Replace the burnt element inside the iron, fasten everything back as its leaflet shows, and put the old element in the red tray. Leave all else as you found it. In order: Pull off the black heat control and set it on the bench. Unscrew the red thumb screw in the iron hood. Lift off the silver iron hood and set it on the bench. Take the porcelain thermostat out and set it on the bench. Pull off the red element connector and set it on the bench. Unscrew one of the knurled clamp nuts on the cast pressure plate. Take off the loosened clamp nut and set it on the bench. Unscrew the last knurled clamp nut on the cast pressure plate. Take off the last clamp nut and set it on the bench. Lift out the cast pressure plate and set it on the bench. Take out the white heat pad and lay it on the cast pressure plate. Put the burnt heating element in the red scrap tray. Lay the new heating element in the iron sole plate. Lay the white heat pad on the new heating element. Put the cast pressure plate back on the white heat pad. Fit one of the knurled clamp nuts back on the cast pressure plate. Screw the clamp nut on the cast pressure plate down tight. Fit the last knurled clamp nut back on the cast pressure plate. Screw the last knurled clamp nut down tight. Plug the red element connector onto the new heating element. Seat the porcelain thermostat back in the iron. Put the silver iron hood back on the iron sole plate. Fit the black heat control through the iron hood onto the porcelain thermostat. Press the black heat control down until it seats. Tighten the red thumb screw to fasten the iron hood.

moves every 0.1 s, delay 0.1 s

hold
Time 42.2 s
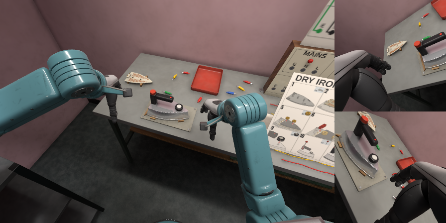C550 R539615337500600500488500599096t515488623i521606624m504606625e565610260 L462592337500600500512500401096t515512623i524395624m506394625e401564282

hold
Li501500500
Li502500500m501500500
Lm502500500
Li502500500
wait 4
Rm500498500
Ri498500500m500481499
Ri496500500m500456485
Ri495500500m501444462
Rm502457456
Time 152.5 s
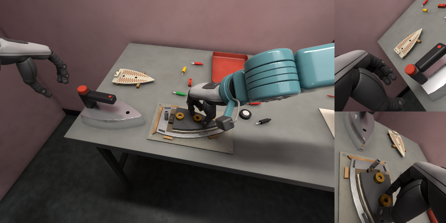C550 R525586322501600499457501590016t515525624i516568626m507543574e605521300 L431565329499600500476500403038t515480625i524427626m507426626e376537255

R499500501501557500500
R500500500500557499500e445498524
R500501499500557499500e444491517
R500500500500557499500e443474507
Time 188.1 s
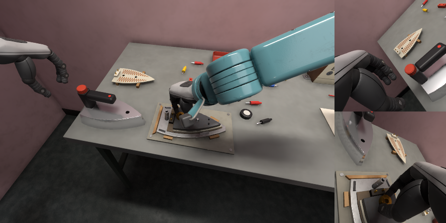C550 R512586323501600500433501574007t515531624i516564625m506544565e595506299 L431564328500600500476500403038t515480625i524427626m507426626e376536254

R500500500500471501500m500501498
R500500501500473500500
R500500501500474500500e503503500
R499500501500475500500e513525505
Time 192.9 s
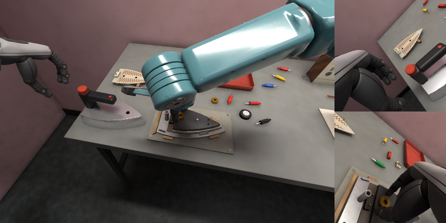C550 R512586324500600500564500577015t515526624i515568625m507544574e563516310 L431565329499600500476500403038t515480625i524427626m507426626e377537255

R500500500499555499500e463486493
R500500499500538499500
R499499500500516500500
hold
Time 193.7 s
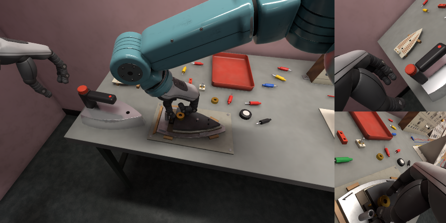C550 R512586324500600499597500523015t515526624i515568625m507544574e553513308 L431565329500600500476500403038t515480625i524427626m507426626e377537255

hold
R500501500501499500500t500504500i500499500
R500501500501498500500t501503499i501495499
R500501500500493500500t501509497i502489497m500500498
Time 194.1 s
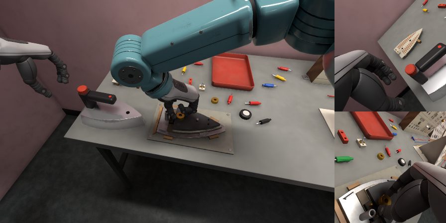C550 R512587324500600500597500524010t515529625i515565626m507544574e553513308 L431565329500600500476500403038t515480625i524427626m507426626e377537255

R500501500500475500500t501514496i502484495m500500497
R500500500500456500500t501514496m500500497e518485497
R500500500500446500500t501515496i503484495m500500497
R501500500500444500500m500500497
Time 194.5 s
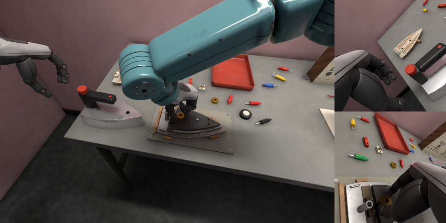C550 R512587324500600500570500571008t516530624i515563625m507544571e559509308 L431565329500600500476500403038t515480625i524427626m507426626e377537255

R500500500500444500500m500500497e540489495
R500500500500444500500i502486495m500500497
R500500500500444500500
R501500500499444500500m500500497e554502488
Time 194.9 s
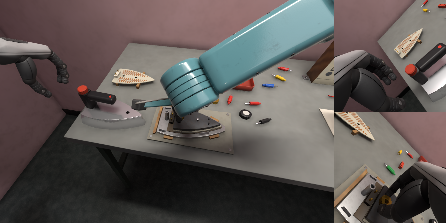C550 R512587324501600500496500600008t516530624i516563625m507544567e578507306 L431565329500600500476500403038t515480625i524427626m507426626e377537255

R501500500499444500500
R501501500500446501500m500500497e541501484
R501501501500456501500
R501500501499467501500
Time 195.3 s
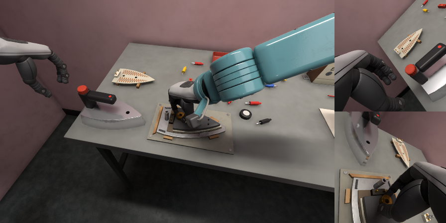C550 R512587323501600501428500570008t517531624i516564625m507544564e595506300 L431565329500600500476500403038t515480625i524427626m507426626e376537255

R500501501499474500500t499514495i502485495m500501499e499487494
R501501501500475500500e495488496
R500500501500475500500e503503500
R500500502500475500500e515526505
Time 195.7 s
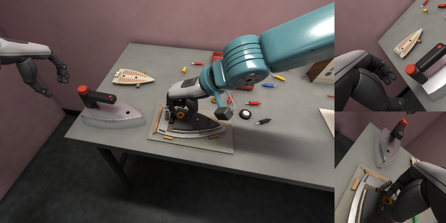C550 R512587324501600500408500538009t516531624i515563625m507545563e595504298 L431565329500600500476500403038t515480625i524427626m507426626e377537255

R500500502500474500500e518541508
R500500501500474500500e515544508
R500500501500471500500e507545509
R500500501500461500500e496546512
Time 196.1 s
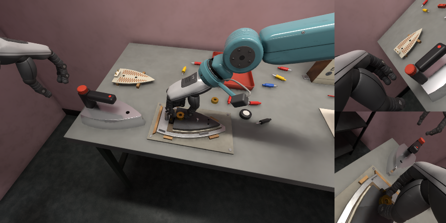C550 R512587324500600500400500500009t516530624i515563625m507545563e601521302 L431565329500600500476500403038t515480625i524427626m507426626e376537255

R500501501500450500500
R500501501500445500500
R500500501500443500500e456513519
R500500501500443500500
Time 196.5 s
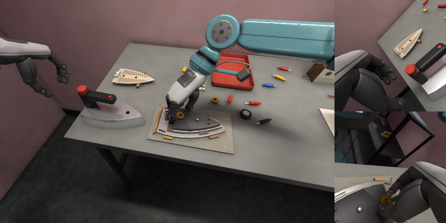C550 R512587324500600500427500432009t516530624i515563625m507545563e589533309 L431565329499600500476500403038t515480625i524427626m507426626e376537255

R499500501500443499500e446503514
R499501500500443499500e445496510
R499500500500448499500
R500500500500468499500
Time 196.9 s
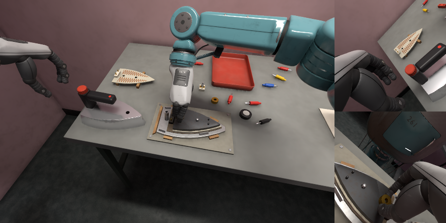C550 R512587324499600499498499400009t517530624i515563625m507545563e568533313 L431565329499600500476500403038t515480625i524427626m507426626e377537255

R500500500501488499500
hold
hold
R500500500500500499500t498514496i502486496
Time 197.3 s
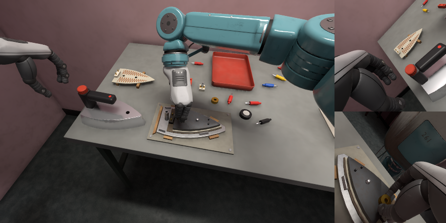C550 R512587324499600500508500400008t517531624i515563625m507545563e566533313 L431565329500600500476500403038t515480625i524427626m507426626e377537255

Rt499507498i501493498
Rt500499500i500500499
R500498500500502500500i500501500
R500497500500507500500t500498500i500501500
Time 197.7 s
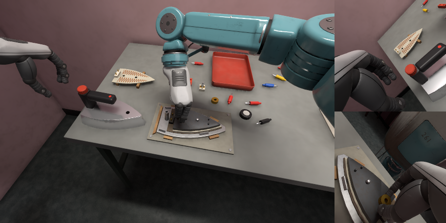C550 R512587324500600500507500400011t516529624i515564625m507545563e566533313 L431565329500600500476500403038t515480625i524427626m507426626e377537255

R500497500500525500500i500502500e521496498
R500499500500545500500t500499500i500501500
R501500500500555500500e549496492
R501500500500557500500
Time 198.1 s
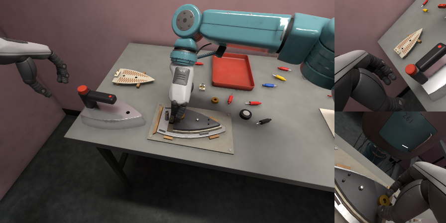C550 R512586324500600501455501411013t516528624i515566625m507545563e579531311 L431565329500600500476500403038t515480625i524427626m507426626e376537255

R501499500500557500500t500499500i500501500m500499504
R501499500500556501500t499498500m500498507e546488481
R500500500500553501500i500501500m500498507
R500500500500550501500i500501500m500498504e524471483
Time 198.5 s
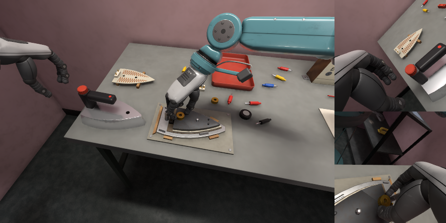C550 R512586324501600501404502471014t516526624i515567625m507543569e597527305 L431565329500600500476500403038t515480625i524427626m507426626e376537255

R500500500500544501500m499499503
R500499500500536501500m499500502e504462488
R500499499500531501500m500500502
R500500499500530500500m500501502e497480495
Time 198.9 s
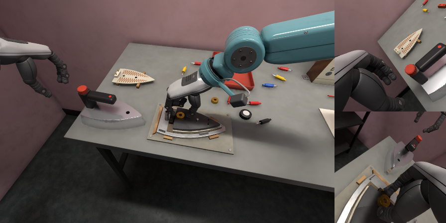C550 R512586324501600500404501526014t515526624i515568625m506542572e599511300 L431565329500600500476500403038t515480625i524427626m507426626e376537255

R500501499500533500500e502504500 Le500499500
R500501500500536501500e503521505
R499499501500537501500m500501501e498524509
R499499501500543500500m500501501
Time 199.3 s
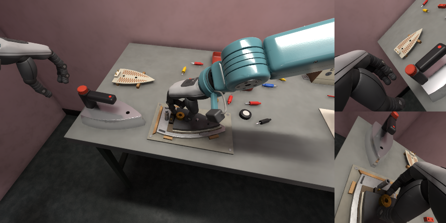C550 R512587324500600499428501569015t515526624i515568625m506543573e600517301 L431565329500600500476500403038t515480625i524427626m507426626e376537255

R499500501501551500500
R499499501501556500500e454494518
R500499500500557500500
R500499500500557499500e444493513
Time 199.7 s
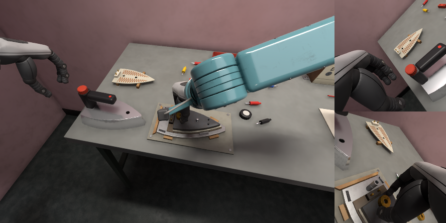C550 R512586324499600499497501600015t515526624i515568625m506544574e583517308 L431565329500600500476500403038t515480625i524427626m507426626e377537255

R500501500500557499500e445496509
R500500500500557499500
R500500499500557499500e456504503
R500501499499556499500e456492497
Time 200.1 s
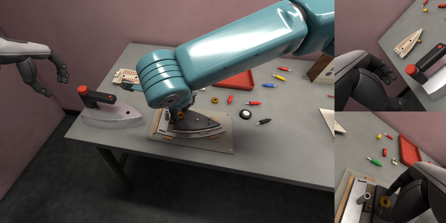C550 R512586324499600500572501570015t515526624i515568625m506544574e563517311 L431565329499600500476500403038t515480625i524427626m507426626e376537255

R499500500500555499500e464484493
R499499500500538499500
R500500500500516500500
hold
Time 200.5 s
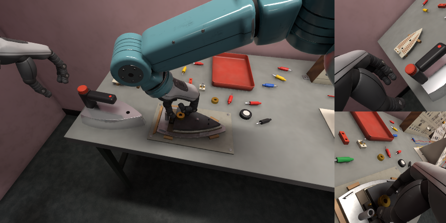C550 R512586324500600500597500522015t515526624i515568625m506544574e553514308 L431565329500600500476500403038t515480625i524427626m507426626e377537254

hold
hold
R500502500t500503500i500497500
R500503500
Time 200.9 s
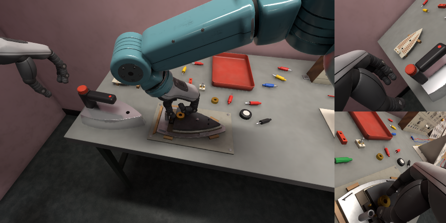C550 R512586324500600500597500522015t515526624i515568625m506544574e553514309 L431565329500600500476500403038t515480625i524427626m507426626e376537255

R500503500t500503500i500497500
R499501500500499499500t500503500i500497500
R500500500500498499500i500497500
R500500500500493500500t500503500i500496500
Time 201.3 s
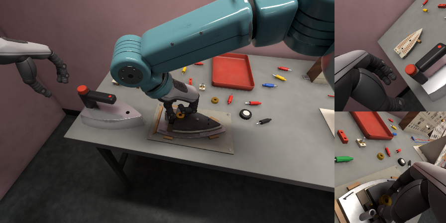C550 R512587324501600500597499524010t516529624i515565625m506544574e553514309 L431565329500600500476500403038t515480625i524427626m507426626e376537255

R500500500500475501500t500499500i500499500
R500500500500456500500t500505499i501495499m500500499e517485497
R500500500500446500500t500511497i502489496m500500497
R500500500500444500500t500515496i502485495
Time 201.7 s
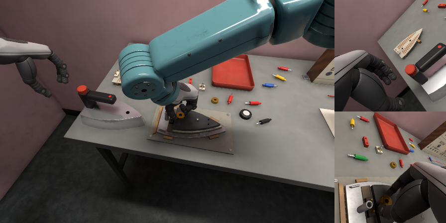C550 R512587324500600500571500571009t516530624i516564625m506544573e560510308 L431565329500600500476500403038t515480625i524427626m507426626e377537255

R500500500500444500500m500500497e543490496
R500500499500444500500t500515496i502486496m500500497
R501500499500444500500m500500497e551496490
R501500500499444500500m500500497
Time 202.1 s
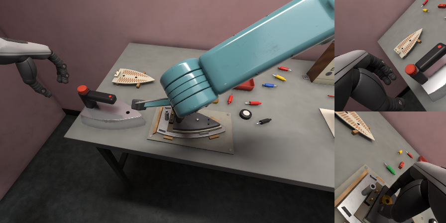C550 R512587324500600500496500600008t516531624i515564625m507544569e578507306 L431565328500600500476500403038t515480625i524427626m507426626e376537254

R501500500499443500500m500500497e552505485
R501500501500445501500
R501500501500456501500i502485495m500500497e527498487
R501501501499467501500e509488490
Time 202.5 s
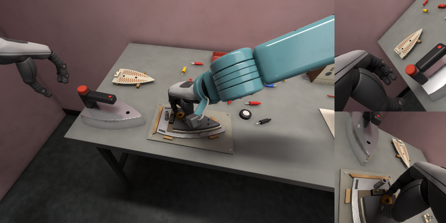C550 R512587323501600501428500569007t516531624i515564625m507544566e595508300 L431565329500600500476500403038t515480625i524427626m507426626e376537255

R501500501499473500500t500513496m500500497
R501500502499474500500e499490496
R500500502500474500500e507508501
R500500502500475500500m500501499e513529506
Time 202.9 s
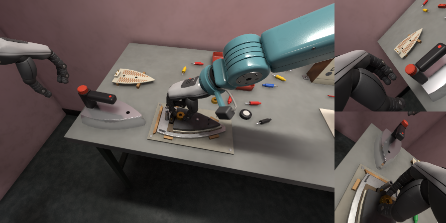C550 R512587324501600500407500536008t517531624i515563625m507544563e596506299 L431565329500600500476500403038t515480625i524427626m507426626e377537255

R500500502500475500500e515541508
R500500502499474500500e512543508
R500500502499468500500e504548510
R500501502499457500500
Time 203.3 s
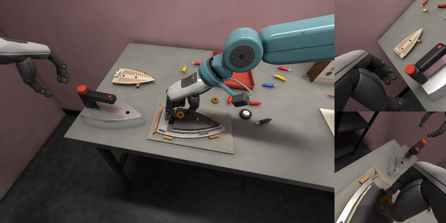C550 R512587324501600501400501496008t517531624i515563625m507545563e601523302 L431565329500600500476500403038t515480625i524427626m507426626e376537255

R500501502499449500500
R500500501499445500500t497514496
R500500501499444500500e454513519
R499500501499443500500
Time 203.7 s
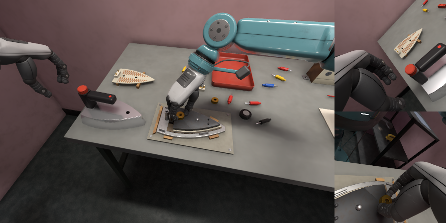C550 R512587324500600501432501427008t517531624i515563625m507545563e587533309 L431565329499600500476500403038t515480625i524427626m507426626e376537255

R499500501499443500500e445501513
R499500500499443499500e445495509
R498500500500454499500
R498500500499475499500
